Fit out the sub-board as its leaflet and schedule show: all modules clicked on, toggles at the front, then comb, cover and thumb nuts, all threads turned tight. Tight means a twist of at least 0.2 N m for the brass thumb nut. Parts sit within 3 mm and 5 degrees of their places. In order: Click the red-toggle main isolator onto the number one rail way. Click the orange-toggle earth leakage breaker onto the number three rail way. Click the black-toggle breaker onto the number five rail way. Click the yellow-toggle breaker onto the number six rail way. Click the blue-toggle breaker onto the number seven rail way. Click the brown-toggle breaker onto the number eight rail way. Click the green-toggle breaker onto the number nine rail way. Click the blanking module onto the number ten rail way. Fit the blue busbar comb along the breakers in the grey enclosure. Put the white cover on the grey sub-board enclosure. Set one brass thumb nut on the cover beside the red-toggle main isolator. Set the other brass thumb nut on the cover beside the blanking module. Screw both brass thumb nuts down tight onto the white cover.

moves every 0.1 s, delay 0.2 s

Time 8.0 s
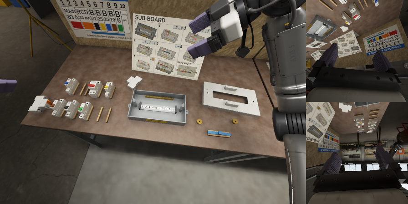C560 R530551333426565518484510402094e602577278 L402557308529575559436469571094e349573231 E507560

hold
R500499500 L500499500
R500496500e500496500 L500496500e500496500
R500492500e500492500 L500492500e500492500
R500488500e500488500 L500488500e500489500
R500485500e500485500 L500485500e500485500
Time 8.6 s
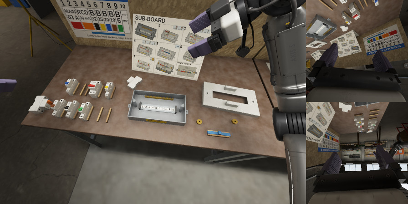C560 R530551333426565518484510402094e602577278 L402557308529575559436469571094e349573231 E507560

R500481500e500481500 L500481500e500481500
R500478500e500478500 L500478500e500477499
R500474500e499475501 L500474500e499472499
R500477500e499478501 L500477500e499475499
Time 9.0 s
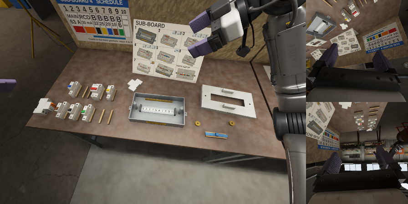C560 R530550333426565518484510402094e602577278 L402556308529575559436469571094e349574231 E507560

R500482500e499482500 L500482500e500481499
R500481500e500481500 L500481500e500481500
R500481500e500481500 L500481500e500481500
R500482500e500482500 L500482500e500481500
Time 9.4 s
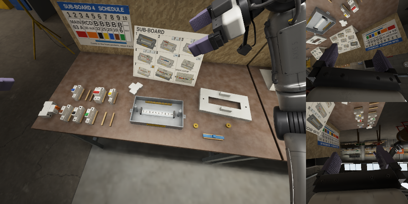C560 R530549333426565518484510402094e601576278 L402555308529575559436469571094e348572230 E507560

R500483500e500482500 L500482500e500482500
R500482500e500482500 L500482500e501483501
R500480500e500480500 L500481500e500481500
R500480500e500480500 L500480500e500480500
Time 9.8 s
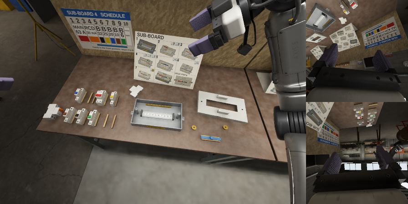C560 R530549333426565518484510402094e601576278 L402555308529575559436469570094e348571230 E507560

R500479500e500479500 L500478500e500478500
R500479500e500479500 L500479500e500480501
R500480500e500480500 L500480500e500480500
R500481500e500481500 L500481500e500481500
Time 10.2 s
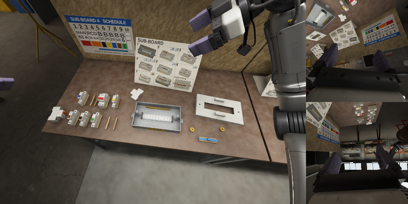C560 R530549333426565518484510402094e601577278 L402555308529575559436469571094e348572230 E507560

R500480500e500480500 L500481500e500480500
R500481500e500481500 L500481501e500481500
R500481500e500481500 L500481500e500481500
R500483500e500482500 L500482500e500483500
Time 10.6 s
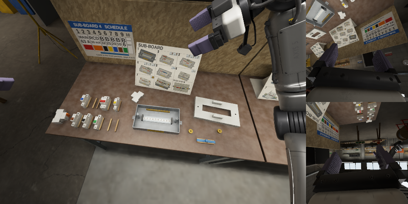C560 R530549333426565518484510402094e601576278 L402555308529575559436469571094e348571230 E507560

R500481500e500481500 L500481500e500481500
R500478500e500479500 L500478500e500478500
R500479500e500480500 L500480500e500480500
R500482500e500481500 L500482500e500482500
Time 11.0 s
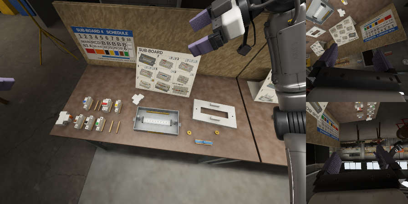C560 R530549333426565518484510402094e601577278 L402555308529575559436469570094e348572230 E507560

R500482500e500481500 L500481500e500482500
R500480500e500480500 L500480500e500481501
R500481500e500481500 L500482500e500482500
R500481500e500481500 L500481500e500481500
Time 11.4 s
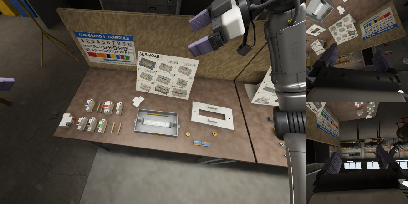C560 R530549333426565518484510402094e601576278 L402555308529575559436469570094e348572230 E507560

R500479500e500479500 L500479500e500478500
R500480500e500480500 L500479500e500479500
R500480500e500480500 L500480500e500480500
R500481500e500480500 L500481500e500481500
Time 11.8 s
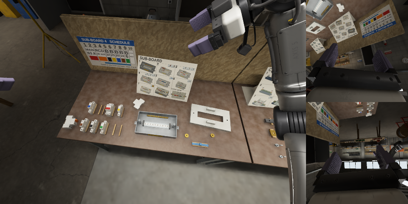C560 R530549333426565518484510402094e601576278 L402555308529575559436469571094e348572230 E507560

R500482500e501481500 L500482500e501484501
R500485500e501484499 L500484500e501487502
R500488500e501486499 L500488500e501490502
R500491500 L500492500e501492501
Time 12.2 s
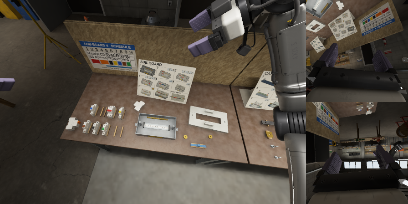C560 R530550333426565518484510402094e601576278 L402556308529575559436469571094e349572230 E507560

L500497500e500497500
L500498500
hold
hold
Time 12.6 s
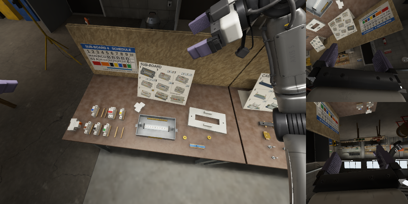C560 R530551333426565518484510402094e602577278 L402557308529575559436469571094e349573231 E507560

hold
hold
B504500505
B512500516
B522500530
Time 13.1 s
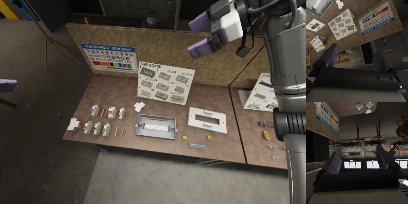C560 R530551333426565518484510402094e602576278 L402557308529575559436469571094e349573231 E507560

R499499501 B533499543
B542497555
B550496564
B554493570
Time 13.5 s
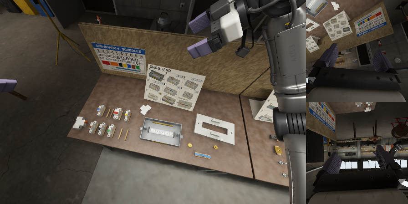C560 R530551333426565518484510402094e603576273 L402557308529575559436469570094e349573232 E507560

B556489574
B555487574
B552485571
B547483565
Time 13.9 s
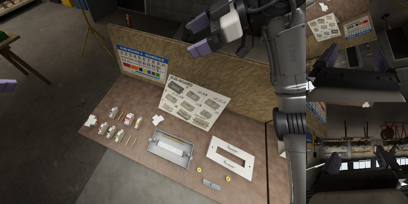C560 R530551333426565518484510402094e603576272 L402557308529575559436469571094e349573232 E507560

B539483556
B530485545
B521489532
B512494518
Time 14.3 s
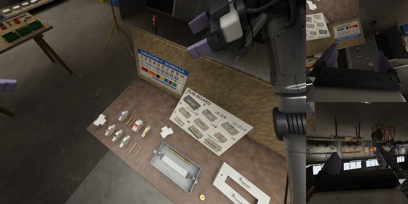C559 R530551333426565518484510402094e602576278 L402557308529575560436469570094e349573231 E507560

hold
hold
hold
hold
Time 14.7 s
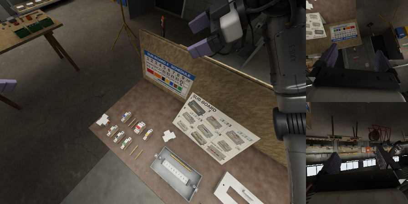C560 R530551333426565518484510402094e602576278 L402557308529575559436469570094e349573231 E507560

hold
E499501
E491512
E478529
E471539
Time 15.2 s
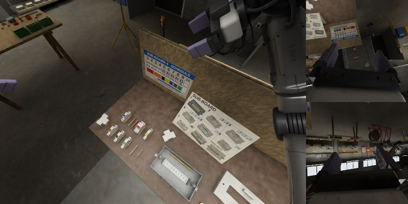C560 R529551333426565518484510402094e602576278 L402557308529575559436469570094e349573230 E507560

E476533
hold
hold
hold
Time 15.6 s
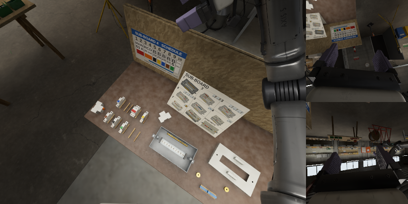C568 R519548338425565510494510401094e596574291 L395555300522575562429469563094e350571218 E501568

hold
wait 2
R500507501494500505466 L494503510495500496500
R501514502489499510500 L486506521491499492500
R501517503486499512500 L480508529492497488500
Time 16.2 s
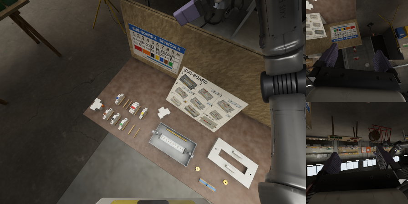C569 R518548338425565510496510401094e596574292 L394554299522575562429469563094e350570216 E500569

R501516502486500513500 L480511533495496485500
R502516503486500513500 L483516534500495483500
R503516503485500513500 L487519533504495482500
R503514503485501513500 L492523529507495483500
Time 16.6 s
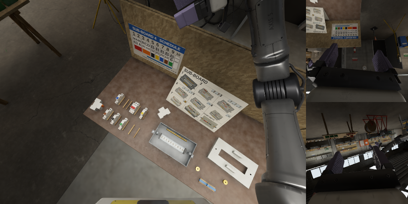C569 R518555339415552498496490401073e596583291 L387558311533577555423488563094e350550211 E500569

R502514502486501512500 L494526526508495484500
R503513502486501512500 L496530522509494484500
R503513503486502513500 L497531520509492484500
R503512504486502513500 L498534516508491484500
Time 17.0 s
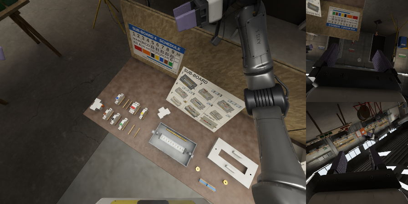C569 R519561340406534489500469405060e595594288 L383568323546563563418504557094e350552215 E500569

R502511504485502512500 L498535513508491485500
R502510503485502512500 L499537509508490486500
R502510503486503512500 L499539506507489487500e500520496
R502509504486503512500 L500541503506487487500e500521494
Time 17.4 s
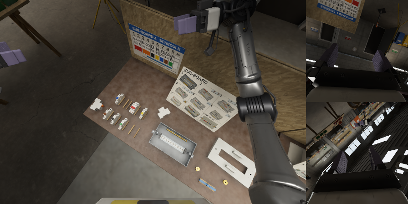C569 R521566342402513487505449414060e594603284 L382582331550543575414517548094e350562215 E500569

R501508505485503512500 L499541501504486488500e502531495
R501508504485503512500 L501543497502486489500
R500507504485503511500 L503542495502485490500
R499508505485503511500 L504546492500484491500
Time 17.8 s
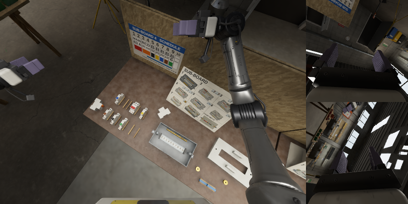C569 R521570344401492491512433427060e592612280 L381599332541527587411530533094e350573212 E500569

R499507505484504511500 L506545490497484491500
R497507505484504511500 L508544489495484492500
R496506504484503511500 L508545488493484493500
R495507504485503510500 L508543489491485494500
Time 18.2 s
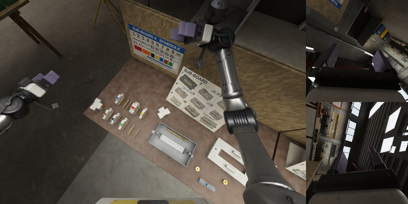C569 R521573346403475499521421443060e589620275 L383618329524523594411543512094e351583210 E500569

R495507505484504510500 L509542490489486496500
R494508505484504509500 L507540492487487497500
R493509504484504509500 L506538493486488497500
R491510504484504509500 L503535495486489498500
